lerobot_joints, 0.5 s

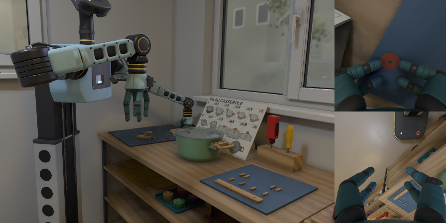R joints 72 78 -59 131 -84 103 143, 354 -279 289, 0 0 -100, 0 100 0, 65, tips 19 -41 131, 19 40 131, -19 40 131, -19 -40 131. L joints 38 61 -52 48 -100 67 143, 431 584 2, 0 0 -100, -96 29 0, 27, tips 19 21 109, 19 -22 109, -19 -21 109, -19 22 109. Torso joints 744. Base. Camera 602 -1122 446, -17 97 -16, 98 18 1
{"right_j1.pos": 71.8, "right_j2.pos": 77.6, "right_j3.pos": -58.6, "right_j4.pos": 131.3, "right_j5.pos": -84.0, "right_j6.pos": 102.8, "right_j7.pos": 143.2, "right_grip.pos": 58, "right_thumb_x.pos": 18.6, "right_thumb_y.pos": -40.5, "right_thumb_z.pos": 131.0, "right_index_x.pos": 18.6, "right_index_y.pos": 40.4, "right_index_z.pos": 130.9, "right_middle_x.pos": -18.6, "right_middle_y.pos": 40.3, "right_middle_z.pos": 130.8, "right_ring_x.pos": -18.6, "right_ring_y.pos": -40.0, "right_ring_z.pos": 130.6, "left_j1.pos": 37.7, "left_j2.pos": 61.4, "left_j3.pos": -52.3, "left_j4.pos": 47.8, "left_j5.pos": -99.9, "left_j6.pos": 67.2, "left_j7.pos": 143.3, "left_grip.pos": 24, "left_thumb_x.pos": 18.6, "left_thumb_y.pos": 21.1, "left_thumb_z.pos": 109.0, "left_index_x.pos": 18.6, "left_index_y.pos": -21.6, "left_index_z.pos": 109.1, "left_middle_x.pos": -18.6, "left_middle_y.pos": -21.2, "left_middle_z.pos": 109.1, "left_ring_x.pos": -18.6, "left_ring_y.pos": 21.6, "left_ring_z.pos": 108.9, "t1.pos": 744.0, "forward.pos": 0.0, "left.pos": 0.0, "turn_left.pos": 0.0}

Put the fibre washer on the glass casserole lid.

{"right_j1.pos": 71.9, "right_j2.pos": 77.3, "right_j3.pos": -58.7, "right_j4.pos": 131.1, "right_j5.pos": -84.0, "right_j6.pos": 103.0, "right_j7.pos": 143.4, "right_grip.pos": 58, "right_thumb_x.pos": 18.6, "right_thumb_y.pos": -40.7, "right_thumb_z.pos": 131.0, "right_index_x.pos": 18.6, "right_index_y.pos": 40.7, "right_index_z.pos": 130.9, "right_middle_x.pos": -18.6, "right_middle_y.pos": 40.6, "right_middle_z.pos": 130.8, "right_ring_x.pos": -18.6, "right_ring_y.pos": -40.4, "right_ring_z.pos": 130.6, "left_j1.pos": 37.8, "left_j2.pos": 60.8, "left_j3.pos": -52.4, "left_j4.pos": 46.8, "left_j5.pos": -99.9, "left_j6.pos": 67.0, "left_j7.pos": 142.7, "left_grip.pos": 18, "left_thumb_x.pos": 18.6, "left_thumb_y.pos": 18.7, "left_thumb_z.pos": 110.0, "left_index_x.pos": 18.6, "left_index_y.pos": -18.5, "left_index_z.pos": 109.0, "left_middle_x.pos": -18.6, "left_middle_y.pos": -12.5, "left_middle_z.pos": 109.0, "left_ring_x.pos": -18.6, "left_ring_y.pos": 12.8, "left_ring_z.pos": 108.8, "t1.pos": 743.7, "forward.pos": 0.0, "left.pos": 0.0, "turn_left.pos": 0.0}
